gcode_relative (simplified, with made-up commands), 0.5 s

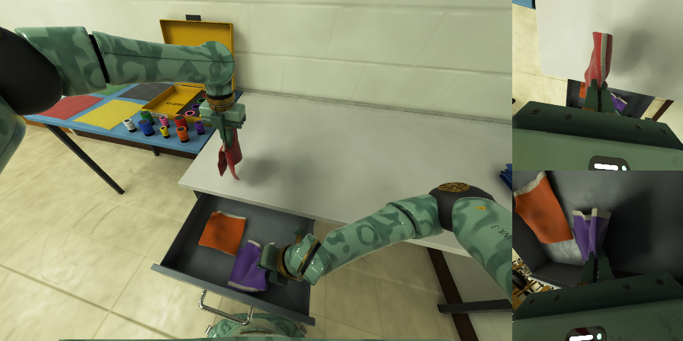R 294 -21 741, 13 44 -89, -23 -86 -45, 4. L 586 87 963, 0 0 -100, -26 -97 0, 4. Base. Head 0 49. Camera 174 0 1300, 66 0 -75, 0 -100 0

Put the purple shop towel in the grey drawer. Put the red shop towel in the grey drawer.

T1 G91 G1 X-2.1 Y-8.9 Z-8.6 A0.0 B0.0 C0.0 S6.0
T2 G91 G1 X0.0 Y0.0 Z0.0 A0.0 B0.0 C0.0 S2.7
